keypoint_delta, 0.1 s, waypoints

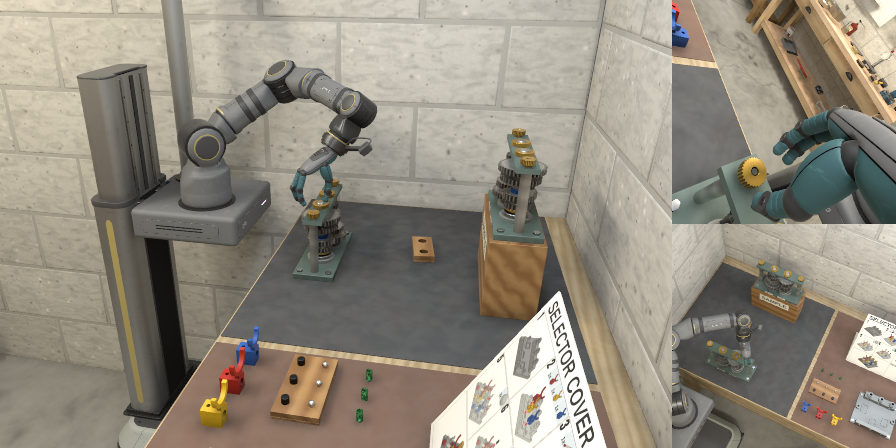R -49 464 1165, 0 100 0, -95 0 -30, 38, tips 12 14 105, 20 65 105, 5 65 106. Base. Camera 1478, 0 41 91, 100 0 0

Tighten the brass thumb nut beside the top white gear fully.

R511479557488500514512500485t500500500i500500500m500500500 B500500500
